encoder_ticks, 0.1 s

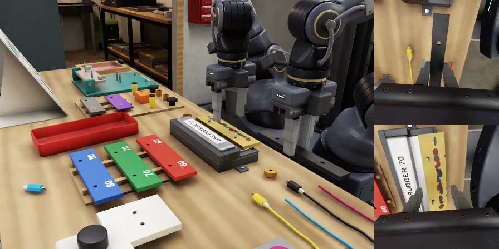R joints -11 28 38 111 -33 67 -25, 325 -12 942, 0 0 -100, -100 -3 0, 59. L joints -37 2 -27 119 -21 65 -69, 334 216 958, -1 0 -100, -100 -2 1, 25. Torso joints 446. Base. Camera 786 613 1243, -44 -80 -40, -88 48 1
1922,2361,2485,3317,1677,2808,1769,59,1631,2069,1742,3403,1809,2783,1262,25,446,0,0,2048

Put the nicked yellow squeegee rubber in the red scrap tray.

1923,2368,2480,3323,1670,2796,1772,59,1631,2069,1742,3402,1809,2783,1262,0,446,0,0,2048
